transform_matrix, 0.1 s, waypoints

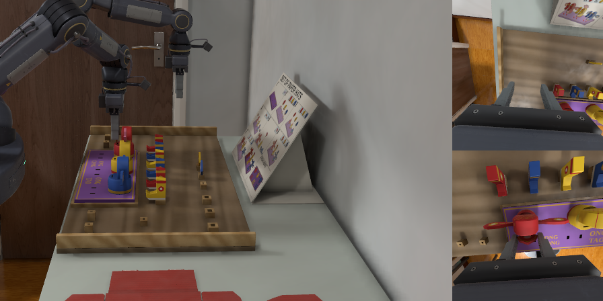R 423 143 101, 0 -1 -100, 0 -100 1, 41. L 612 324 184, 0 0 -100, 0 -100 0, 55. Base. Camera 515 -1694 631, 12 95 -30, 99 -11 4
right matrix: 1.000 0.000 0.003 0.423 0.000 -1.000 -0.006 0.143 0.003 0.006 -1.000 0.101; gripper: 0.041
left matrix: 1.000 0.001 0.000 0.612 0.001 -1.000 -0.001 0.324 0.000 0.001 -1.000 0.184; gripper: 0.055
base: 0.000 0.000 0.000

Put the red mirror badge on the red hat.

right matrix: 1.000 -0.001 0.029 0.424 0.000 -0.999 -0.033 0.144 0.029 0.033 -0.999 0.096; gripper: 0.037
left matrix: 1.000 0.011 -0.002 0.611 0.011 -1.000 -0.010 0.324 -0.002 0.010 -1.000 0.183
base: -0.001 -0.001 -0.001
